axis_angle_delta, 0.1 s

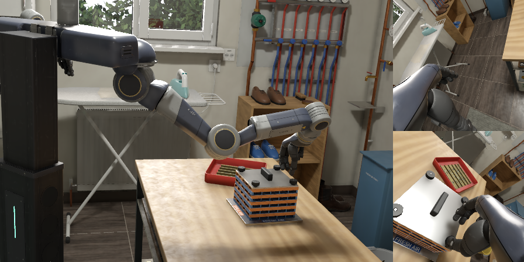R 468 -551 173, 0 0 -100, 68 74 0, 32, tips 15 23 124, 24 70 125, 6 70 125, -10 40 66, -21 40 59. L 336 357 364, 0 0 -100, -100 0 0, 96, tips 15 12 123, 21 -106 124, 4 -106 125, -13 -107 122, -28 -104 102. Base. Camera -1060 -1127 746, 82 50 -28, 54 -84 6

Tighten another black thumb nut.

right position: 0.1 -2.0 -0.7; rotation: 0.01 0.02 1.00 4.2; gripper: 3.2; thumb: 0.0 0.0 0.0; index: 0.0 0.0 0.0; middle: 0.0 0.0 0.0; ring: 0.0 0.0 0.0; little: 0.0 0.0 0.0
left position: 0.0 0.0 0.0; rotation: -0.86 0.51 -0.01 0.1
base: 0.0 0.0 0.0
